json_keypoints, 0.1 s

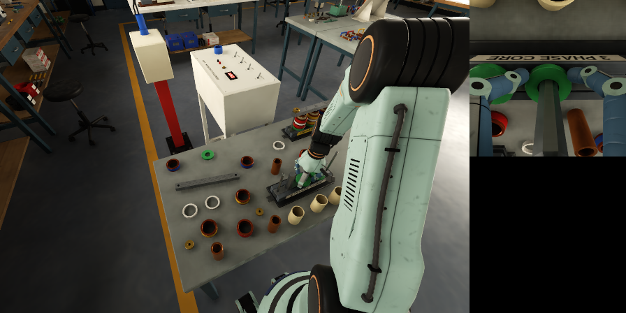R 328 -262 56, -1 1 -100, 50 87 0, 54, tips 0 -34 146, 31 18 146, -30 18 146. Base. Camera 43 178 709, 59 -27 -76, -42 -91 0
{"arm": {"points": [329.1, -262.4, 175.5, 309.9, -293.6, 55.4, 346.9, -229.5, 55.7], "thumb": [0.0, -34.3, 146.4], "index": [30.8, 17.6, 146.2], "middle": [-30.4, 17.8, 146.4]}, "base": [0.0, 0.0, 0.000]}

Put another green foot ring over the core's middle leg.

{"arm": {"points": [329.1, -262.5, 201.8, 308.2, -297.1, 81.6, 349.0, -226.3, 81.9], "thumb": [0.0, -40.3, 146.3], "index": [35.3, 20.0, 146.2], "middle": [-35.3, 20.3, 146.2]}}
